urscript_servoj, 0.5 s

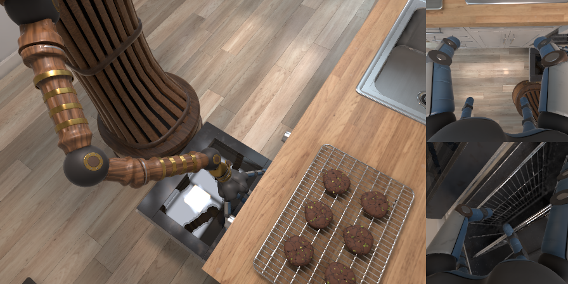R joints 39 70 -128 88 14 -46 97, 787 -193 522, 65 2 -76, 76 2 65, 43, tips 0 -28 178, 146 0 158, 0 35 182, -146 0 158. L joints -17 113 74 114 86 99 -145, 553 570 1146, 41 0 -91, 64 -72 29, 195, tips 0 110 179, 110 0 179, 0 -110 179, -110 0 179. Torso joints 191. Camera 881 -501 1679, -29 35 -89, 82 57 -4
servoj([0.6751, 1.2300, -2.2257, 1.5404, 0.2524, -0.8088, 1.6952]) # right
rq_move(199) # right
set_thumb([0.000, -0.028, 0.178]) # right
set_index([0.146, 0.000, 0.158]) # right
set_middle([0.000, 0.035, 0.182]) # right
set_ring([-0.146, 0.000, 0.158]) # right
servoj([-0.2923, 1.9770, 1.2829, 1.9949, 1.5031, 1.7284, -2.5314]) # left
rq_move(0) # left
set_thumb([0.000, 0.110, 0.179]) # left
set_index([0.110, 0.000, 0.179]) # left
set_middle([0.000, -0.110, 0.179]) # left
set_ring([-0.110, 0.000, 0.179]) # left
set_torso([0.191])

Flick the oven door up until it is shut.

servoj([0.9436, 1.2323, -2.4034, 1.8056, -0.0316, -0.7859, 1.7320]) # right
rq_move(207) # right
set_middle([0.000, 0.028, 0.179]) # right
servoj([-0.2928, 1.9768, 1.2824, 1.9943, 1.5029, 1.7282, -2.5304]) # left
